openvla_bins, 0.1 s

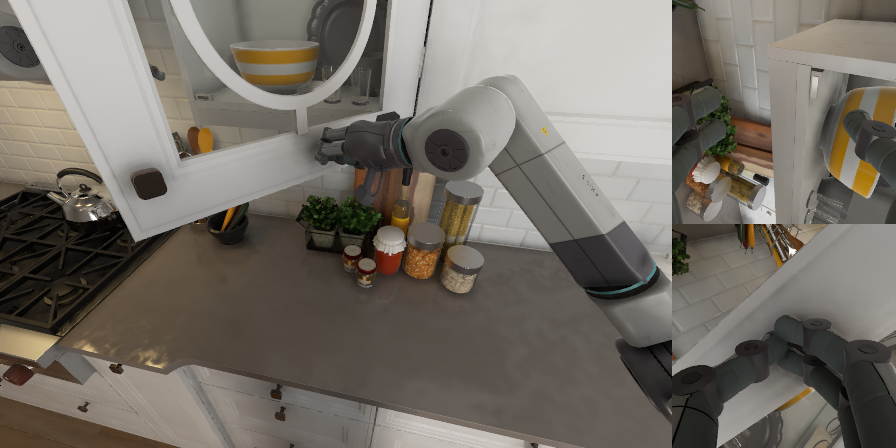R -12 -116 489, -62 -10 78, -74 -26 -62, 0, tips 0 -6 144, 12 2 146, -12 1 145. L -371 -256 606, 28 -11 95, 15 -98 -16, 80, tips 0 49 145, 12 -49 147, -12 -48 147. Camera 1642, 0 -81 -59

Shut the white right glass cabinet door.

120 123 136 129 131 128 0 128 128 128 128 128 128 128 128 128 113 129 127 127 127 126 163 128 128 128 128 128 128 128 128 128
